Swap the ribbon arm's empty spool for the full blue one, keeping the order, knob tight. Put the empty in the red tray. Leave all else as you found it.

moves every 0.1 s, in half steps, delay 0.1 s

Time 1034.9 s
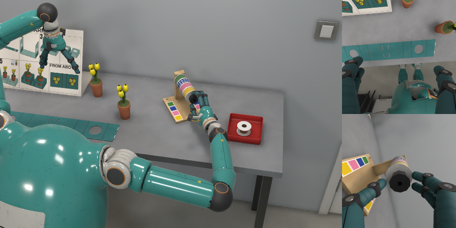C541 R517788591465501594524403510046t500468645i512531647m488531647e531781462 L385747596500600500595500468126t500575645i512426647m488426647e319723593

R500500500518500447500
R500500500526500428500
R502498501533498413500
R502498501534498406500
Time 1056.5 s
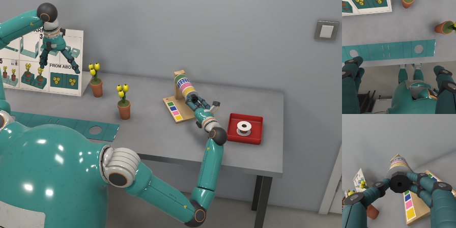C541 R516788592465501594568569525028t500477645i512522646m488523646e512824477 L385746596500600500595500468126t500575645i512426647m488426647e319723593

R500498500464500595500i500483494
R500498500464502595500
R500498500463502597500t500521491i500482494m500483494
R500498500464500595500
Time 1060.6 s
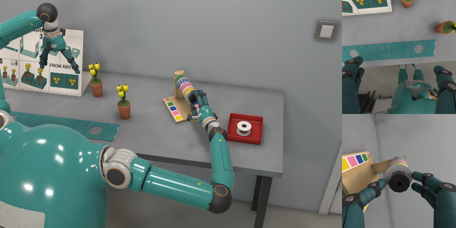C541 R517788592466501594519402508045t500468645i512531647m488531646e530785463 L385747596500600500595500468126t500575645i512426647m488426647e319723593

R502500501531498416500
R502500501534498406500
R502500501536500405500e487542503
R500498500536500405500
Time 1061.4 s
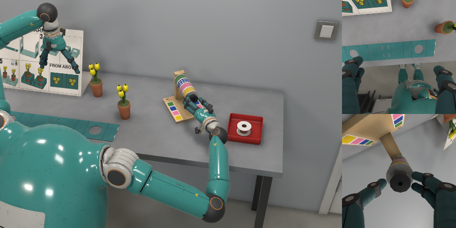C541 R517788592466500594411466468045t500468645i512531647m488531646e526800464 L385747596500600500595500468126t500575645i512426647m488426647e319723593

R500500500536498405500e479550516
R500500500536500405500
R498498499536500405500
R498498499536498405500
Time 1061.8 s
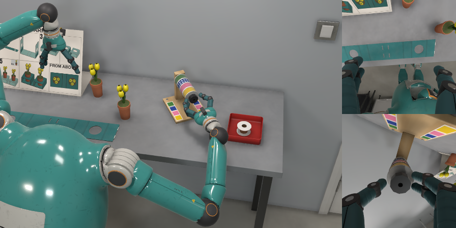C541 R517788592465501594412533467045t500468645i512531647m488531646e521809468 L385747596500600500595500468126t500575645i512426647m488426647e319723593

R500502500536500405500
R499500502536500405500
R497500500535498402500
R498500499536498405500
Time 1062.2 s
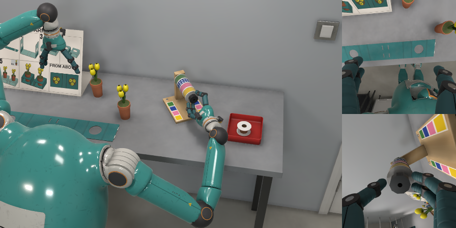C541 R517787592466501594467594487045t500468645i512531647m488531646e517817471 L385747596500600500595500468126t500575645i512426647m488426647e319723593

R500500500536500405500
R500500500537500403500
R500500500537500403500
R500502500536500405500
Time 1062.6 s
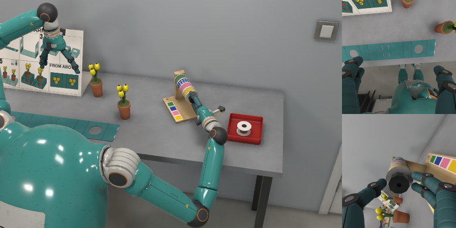C541 R517787592466501594538591513045t500468645i512531647m488531646e514822475 L385747596500600500595500468126t500575645i512426647m488426647e319723593

R498502499534498403500
R498500499535498402500
R500500500536500405500
R500500500530500421500
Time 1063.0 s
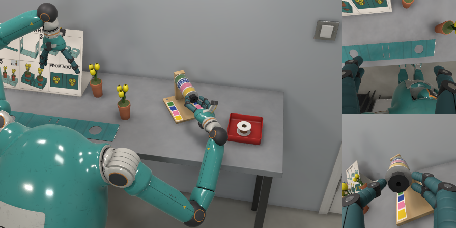C541 R517788592465501594587537532045t500468645i512531647m488531646e511825478 L385747596500600500595500468126t500575645i512426647m488426647e319723593

R500500500522500440500
R500500500513500466500
hold
R500500500501500498500
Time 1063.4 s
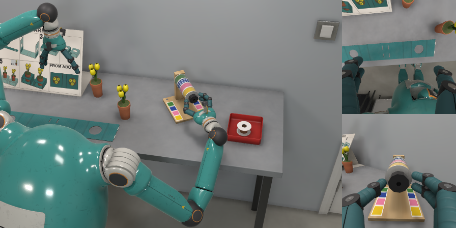C541 R517788592466501594594490534045t500468645i512531647m488531646e509826479 L385747596500600500595500468126t500575645i512426647m488426647e319723593

hold
Rt500502500i500497500m500498500
Rt500505500i500495500m500495500
Ri500495500
Rt500505500i500495500m500496500
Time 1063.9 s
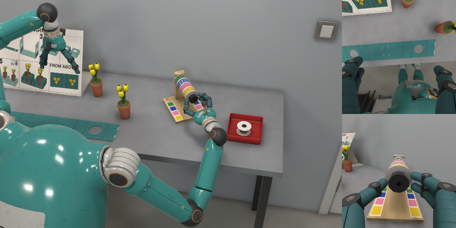C541 R517788592466500594593488534040t500471645i512528647m488528646e509827479 L385747596500600500595500468126t500575645i512426647m488426647e319723593

Rt500505500i500495500m500496500
Rt500501500i500495500m500496500
Rt500499500i500495500m500496500
Ri500495500m500496500
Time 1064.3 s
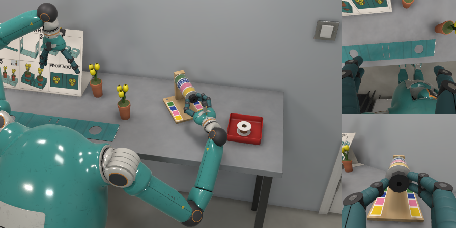C541 R517788592466500594593488534032t500474646i512523647m488524646e509827479 L385747596500600500595500468126t500575645i512426647m488426647e319723593

Ri500499500m500496501
R500500500495498512500i500501500m500496501
R497500500490498528500m500495500
R497498500483500546500t500504499i500496499m500497499e501498498
R500498500477502562500t500512497i500490497m500492497
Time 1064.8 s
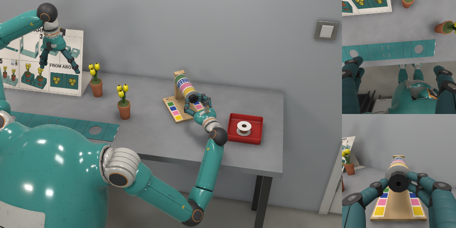C541 R517788592465500594594498535032t500472646i512522647m488520647e510826479 L385747596500600500595500468126t500575645i512426647m488426647e319723593

R500498500474500569500t500517495i500486496m500487495
R500500500474500572500t500519493i500485495m500484494
R500500500474502572500t500519493m500483494
R500498500474502572500m500484494
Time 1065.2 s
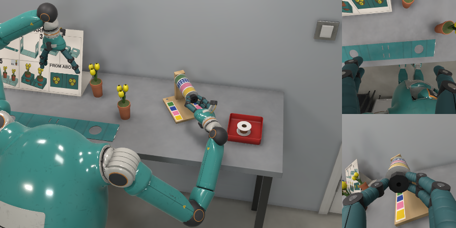C541 R517788592465501594582549530028t500474645i512520646m488520647e511825478 L385747596500600500595500468126t500575645i512426647m488426647e319723593

R500498500474500572500
R500498500474500572500
R500498500474500572500
R500498500474500572500
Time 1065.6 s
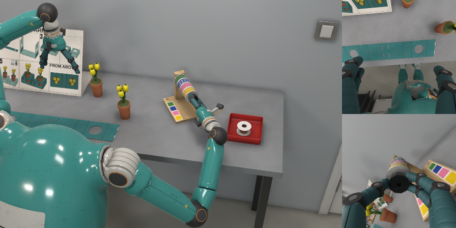C541 R517788592465501594544589515028t500475645i512520646m488520647e513822475 L385747596500600500595500468126t500575645i512426647m488426647e319723593

R502498501474500572500
R502498501474502572500e508488491
R502498501474502572500t500521492i500483494m500481493
R502498501474502572500t500523491i500481493m500479492
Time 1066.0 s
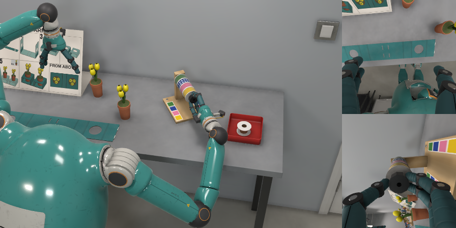C541 R517788592465501594491599495028t500475645i512520646m488520647e516819473 L385746596500600500595500468126t500575645i512426647m488426647e319723593

R502498501475500570500t500526489i500479492m500477490
R503498503475500570500
R503498503474502572500
R504498501474502572500
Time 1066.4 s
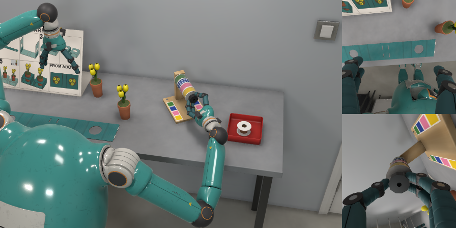C541 R517788592465501594442578477027t500476645i512520646m488520647e518815471 L385747596500600500595500468126t500575645i512426647m488426647e319723593

R504498501474502572500
R504500501474502572500
R503500500474502572500
R504500501474502572500
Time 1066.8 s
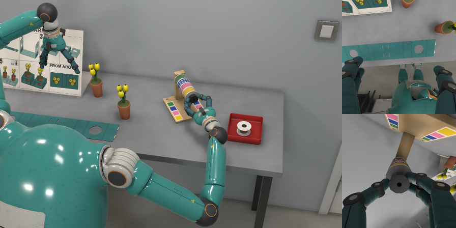C541 R517788592465501594411531466027t500476645i512520646m488520647e522809467 L385747596500600500595500468126t500575645i512426647m488426647e319723593

R504500501474502572500
R504500501474502572500
R504500501474502572500
R504500501474502572500
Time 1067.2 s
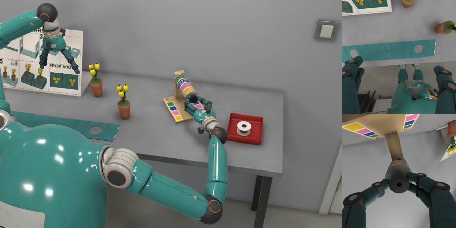C541 R517788592465501594410474466027t500476645i512520646m488520646e525802465 L385747596500600500595500468126t500575645i512426647m488426647e319723593

R504500501474502572500
R504502501474502572500
R504502501472502571500
R504502501472502571500
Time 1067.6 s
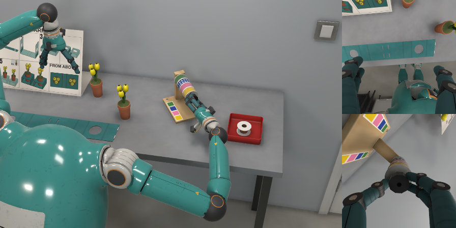C541 R517788592465500594438425477027t500476645i512520646m488520646e527796464 L385747596500600500595500468126t500575645i512426647m488426647e319723593

R504502501472502571500
R504502501474502572500
R503502503474502572500e506480499
R503502503472502571500
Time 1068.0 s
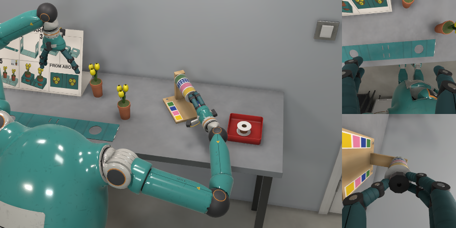C541 R516788592465500594486401495027t500476645i512520646m488520646e529789463 L385747596500600500595500468126t500575645i512426647m488426647e319723593

R503502503477500559500
R503504500483500543500
R503504500489502525500
hold
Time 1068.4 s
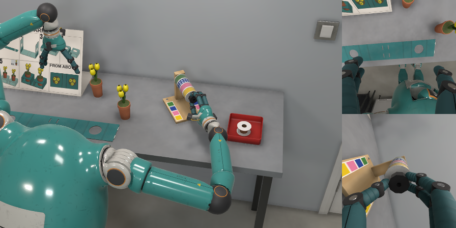C541 R516788592465500594529405511027t500476645i512519646m488520646e530785463 L385747596500600500595500468126t500575645i512426647m488426647e319723593

R504504501499500502500
hold
hold
R502500501500500500500
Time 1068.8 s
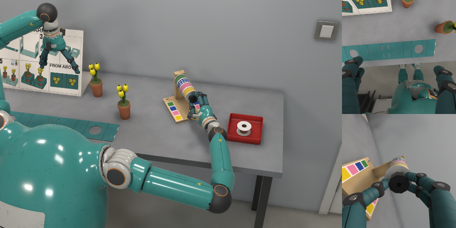C541 R516788592465500594534407513027t500476645i512519646m488520646e530785463 L385747596500600500595500468126t500575645i512426647m488426647e319723593

hold
hold
hold
R500500500500500500500
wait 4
Rt500514495i500488496m500487495
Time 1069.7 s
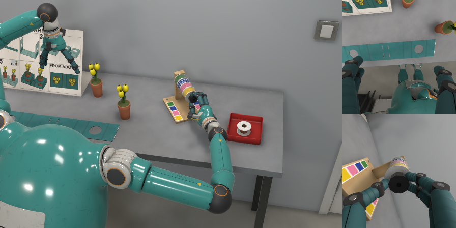C541 R516788592465500594534407513027t500475645i512519646m488520646e530785463 L385747596500600500595500468126t500575645i512426647m488426647e319723593

Rt500501500i500499500m500499500
Rt500499500i500501500m500501500
Rt500498500i500503500m500503500
Rt500497500i500504500m500504500
Rt500494500i500510500m500509500
Rt500493500i500510500
Rt500497500i500507500
hold
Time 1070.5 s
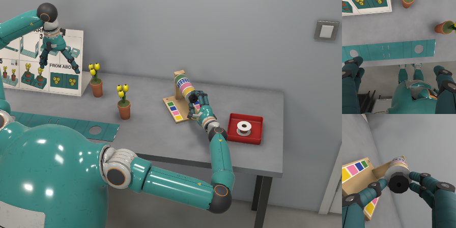C541 R516788592465500594534407513043t500468645i512528647m488528647e530785463 L385747596500600500595500468126t500575645i512426647m488426647e319723593

hold
R502502501502500494500
R503502500504500483500
R503504500509500471500
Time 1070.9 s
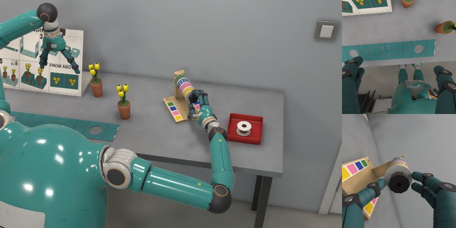C541 R517788592465500594531406512046t500467645i512531647m488531647e530785463 L385747596500600500595500468126t500575645i512426647m488426647e319723593

R502502501515500460500
R502500501521500444500
R500498500529500422500
R500498500536500407500
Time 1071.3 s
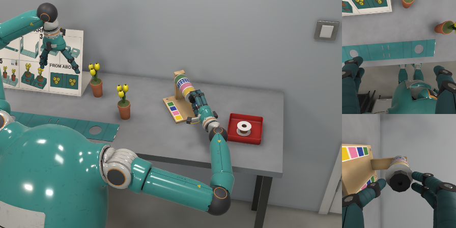C541 R517788592465501594494400499046t500467645i512531647m488531647e530787463 L385747596500600500595500468126t500575645i512426647m488426647e319723593

R500498500538500401500
R501500498537500400500
R500500500535500402500
R502500501535498402500e483546511
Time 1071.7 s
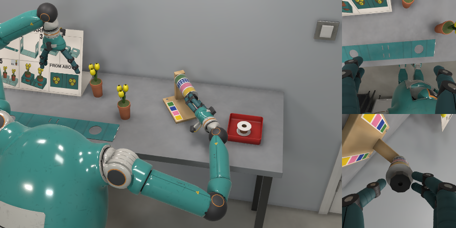C541 R517788592466500594436427477046t500467645i512531647m488531647e527795464 L385747596500600500595500468126t500575645i512426647m488426647e319723593

R502500501535498402500
R500498500537500400500
R500500500537500400500
R500500500537500400500
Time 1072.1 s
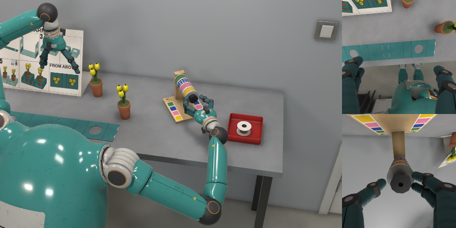C541 R517788592465501594407508465046t500467645i512531647m488531647e523805466 L385747596500600500595500468126t500575645i512426647m488426647e319723593

R500500500537500400500
R497500500535498402500
R497500500535498402500
R498500499533500410500
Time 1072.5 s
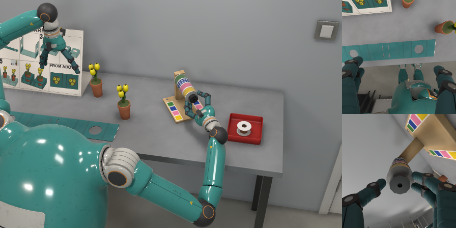C541 R517788592465501594434571475046t500467645i512531647m488531647e519813470 L385747596500600500595500468126t500575645i512426647m488426647e319723593

R500500500528500429500
R500500500517498454500
R500500500508500478500
hold
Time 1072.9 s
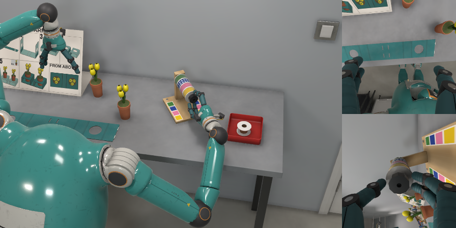C541 R517788592465501594482598492046t500467645i512531647m488531647e516818473 L385747596500600500595500468126t500575645i512426647m488426647e319723593

hold
Rt500503500i500497500m500496500
Rt500504500i500495500m500495500
Rt500504500i500495500m500495500
Rt500504500i500495500m500495500
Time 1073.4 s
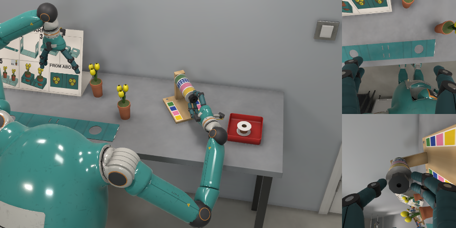C541 R517788592466501594483598493044t500469645i512530647m488529647e516818473 L385747596500600500595500468126t500575645i512426647m488426647e319723593

Rt500504500i500495500m500495500
Rt500504500i500495500m500495500
Rt500499500i500495500m500495500
Ri500495500m500499500
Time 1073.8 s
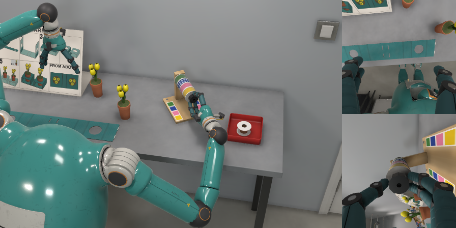C541 R517788592466501594483598493033t500473645i512523647m488523647e516818473 L385747596500600500595500468126t500575645i512426647m488426647e319723593

Rt500499500i500495500
Rt500512497i500493497m500491497
Rt500523492i500484494m500482494
Rt500524491i500483493m500481493
Ri500482493
hold
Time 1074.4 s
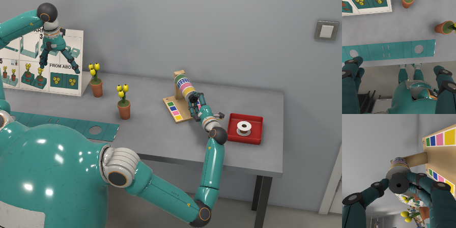C541 R517788592466501594483598493028t500475645i512520646m488520646e516818473 L385747596500600500595500468126t500575645i512426647m488426647e319723593

hold
R500500500496500515500
R500500500491500526500
R501500498488500529500
R501500498488500529500
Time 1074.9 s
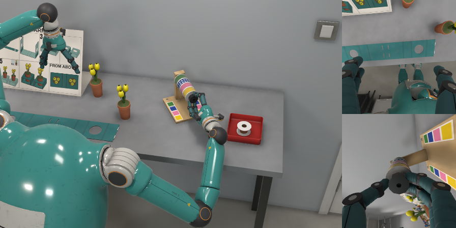C541 R517788592466501594471595488028t500475645i512520646m488520646e516818472 L385747596500600500595500468126t500575645i512426647m488426647e319723593

R500500500490500531500t500524491i500481493m500481493
R500500500490500531500t500525490i500480492m500479492e501500498
R501500498488500529500
R503500500490500528500
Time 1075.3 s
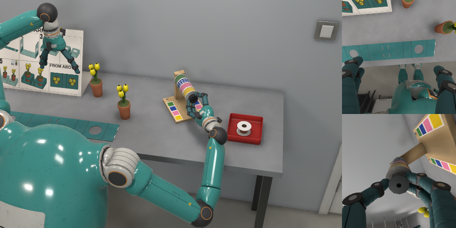C541 R517788592465501594453586482028t500475645i512520646m488520646e517816471 L385747596500600500595500468126t500575645i512426647m488426647e319723593

R503500500490500528500t500527489i500479492m500478492
R503500500488502529500t500529487i500476490m500476490
R503500500490502531500t500531486i500475490m500475490
R503500500490500531500
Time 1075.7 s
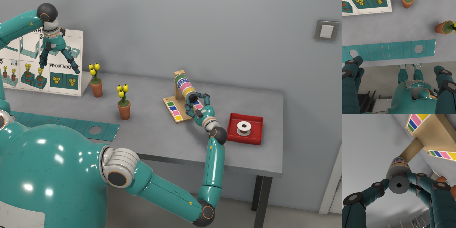C541 R517788592465501594435572475027t500476645i512520646m488521646e519814470 L385746596500600500595500468126t500575645i512426647m488426647e319723593

R503500500488500529500t500530486
R502500501488502529500
R502500501490502531500
R503500500490500531500
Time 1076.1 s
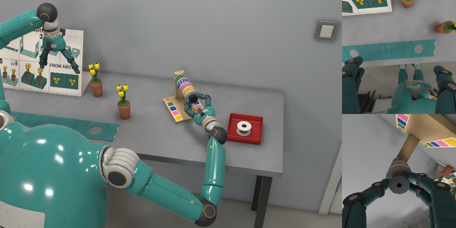C541 R517788592465501594419551470027t500476645i512520646m488521646e520812469 L385747596500600500595500468126t500575645i512426647m488426647e319723593

R503500500488500529500
R503500500488502529500
R503500500490502528500
R503500500491502529500
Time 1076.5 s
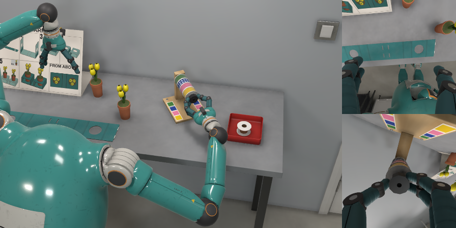C541 R517788592465501594410529466027t500476645i512520646m488521646e522809468 L385747596500600500595500468126t500575645i512426647m488426647e319723593

R504500501490502531500
R504500501488500529500
R504500501488500529500
R504500501490502531500
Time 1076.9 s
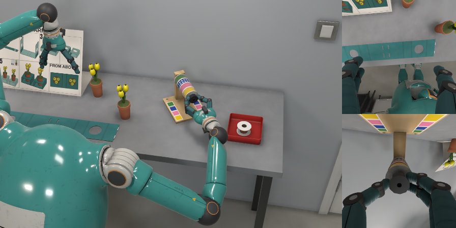C541 R517788592464501593407505464027t500476644i512520646m488521646e523806467 L385747596500600500595500468126t500575645i512426647m488426647e319723593

R504500501488502529500
R504500501488502529500
R504502501488502529500
R504502501490502531500e503494497
